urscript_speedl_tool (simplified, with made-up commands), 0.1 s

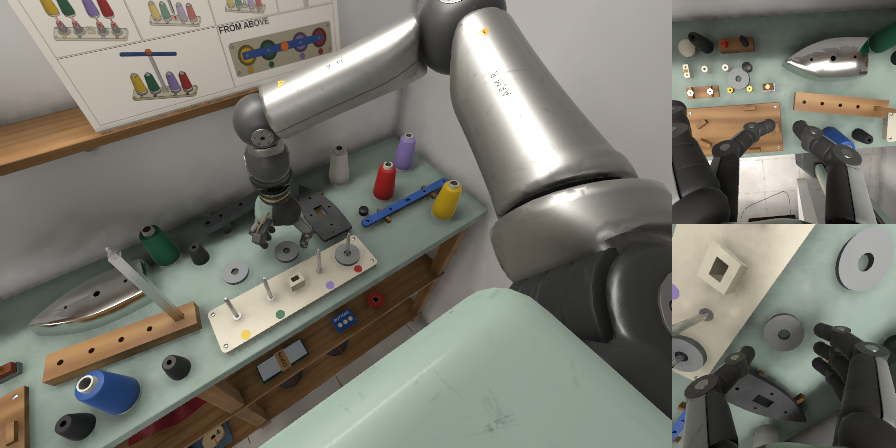R -115 559 404, -1 100 2, -98 -1 22, 68, tips 0 -44 145, 23 42 147, 0 42 147, -23 41 147. L -536 397 97, -13 95 27, 91 0 42, 20, tips 0 19 145, 23 -102 129, 0 -18 147, -23 -102 129. Base. Camera 610, 0 78 63, 100 0 0

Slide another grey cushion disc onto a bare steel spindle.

right: speedl(in_tool([0.003, 0.006, 0.017, -0.03, 0.05, -0.12]), a=5)
right: rq_move(117)
right: set_thumb([0.000, 0.000, 0.000])
right: set_index([0.000, 0.000, 0.000])
right: set_middle([0.000, 0.000, 0.000])
right: set_ring([0.000, 0.000, 0.000])
left: speedl(in_tool([0.000, 0.000, 0.000, 0.00, 0.00, 0.00]), a=5)
left: rq_move(215)
left: set_thumb([0.000, 0.000, 0.000])
left: set_index([0.000, 0.000, 0.000])
left: set_middle([0.000, 0.000, 0.000])
left: set_ring([0.000, 0.000, 0.000])
set_base([0.000, 0.000, 0.00])
